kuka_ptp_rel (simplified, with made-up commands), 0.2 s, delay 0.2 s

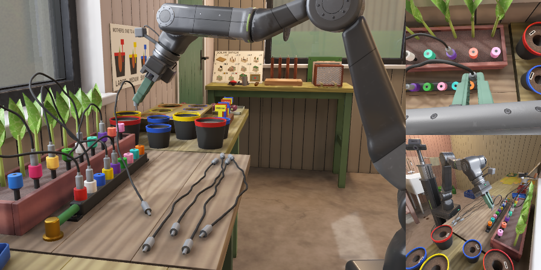R joints 26 35 50 8 62 -18, 663 -336 180, 55 -13 -83, -18 -98 4, 11. Torso joints 227. Base. Camera 522 716 314, -2 -98 -22, -100 2 0

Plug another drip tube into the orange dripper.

PTP_REL {A1 -0.33, A2 2.44, A3 -2.38, A4 -0.08, A5 -0.34, A6 0.41}
GRIP(0.0)
